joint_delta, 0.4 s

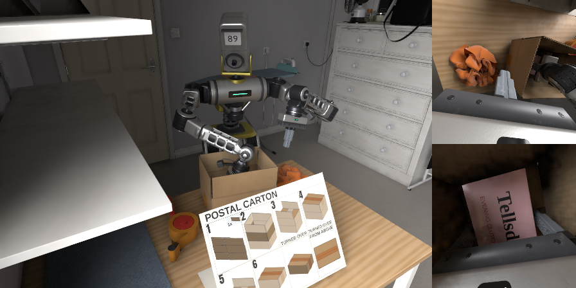R joints 86 19 -108 78 80 -87 148, 498 -155 789, 2 -35 -94, -100 -5 0, 110. L joints 74 32 -54 103 78 -102 68, 469 95 987, 19 -24 -95, 6 -96 26, 0. Torso joints 354. Base. Camera 1409 -388 1495, -88 18 -44, 21 98 -2

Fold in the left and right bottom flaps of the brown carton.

R521509513518512478500500 L500500500501500500501500 B500500500
